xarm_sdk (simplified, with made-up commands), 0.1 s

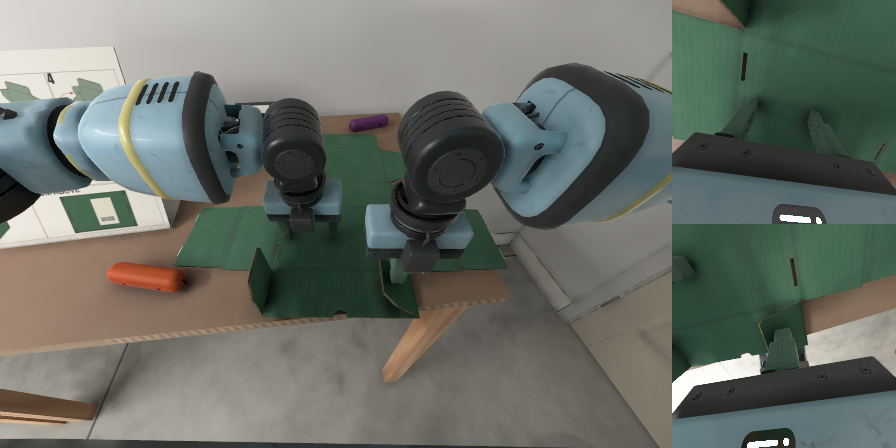R 404 -88 48, 0 0 -100, 1 -100 0, 0. L 508 53 16, 18 0 -98, 0 -100 0, 70. Base. Camera 214 1 370, 66 1 -75, 1 -100 0
right.set_servo_cartesian([404.3, -88.2, 47.8, 179.9, -0.1, 0.3])
right.set_gripper_position(0)
left.set_servo_cartesian([508.0, 52.8, 16.2, 180.0, -10.3, 0.1])
left.set_gripper_position(544)
base.move(0.0, 0.0, 0.0)

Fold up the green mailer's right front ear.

right.set_servo_cartesian([406.2, -75.3, 25.8, 180.1, 0.0, 0.3])
right.set_gripper_position(2)
left.set_servo_cartesian([508.1, 52.8, 0.4, 179.8, -9.8, 0.1])
base.move(0.1, -0.1, 0.0)
